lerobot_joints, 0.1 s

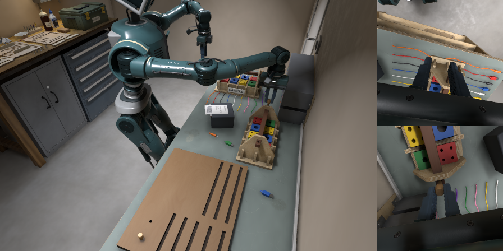R joints 88 12 -79 36 -100 95 131, 641 -175 1010, 0 0 -100, -95 30 0, 14. L joints 108 58 -96 131 -77 91 -123, 330 201 1057, 1 0 -100, 27 96 0, 30. Torso joints 426. Base. Camera 374 -1063 1599, -9 76 -65, 100 9 -3
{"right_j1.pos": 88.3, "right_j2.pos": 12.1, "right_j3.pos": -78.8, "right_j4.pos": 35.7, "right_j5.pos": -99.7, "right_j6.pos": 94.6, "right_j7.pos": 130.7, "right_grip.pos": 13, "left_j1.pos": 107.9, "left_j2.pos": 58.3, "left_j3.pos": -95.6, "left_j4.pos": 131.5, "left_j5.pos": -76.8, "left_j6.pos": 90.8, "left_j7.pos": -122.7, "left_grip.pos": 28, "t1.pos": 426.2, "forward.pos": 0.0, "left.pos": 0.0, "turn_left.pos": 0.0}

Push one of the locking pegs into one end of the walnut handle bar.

{"right_j1.pos": 87.7, "right_j2.pos": 12.1, "right_j3.pos": -78.9, "right_j4.pos": 35.6, "right_j5.pos": -99.8, "right_j6.pos": 94.0, "right_j7.pos": 130.5, "right_grip.pos": 0, "left_j1.pos": 107.9, "left_j2.pos": 58.2, "left_j3.pos": -95.7, "left_j4.pos": 131.4, "left_j5.pos": -76.8, "left_j6.pos": 90.8, "left_j7.pos": -122.7, "left_grip.pos": 28, "t1.pos": 426.2, "forward.pos": 0.0, "left.pos": -0.2, "turn_left.pos": 0.0}
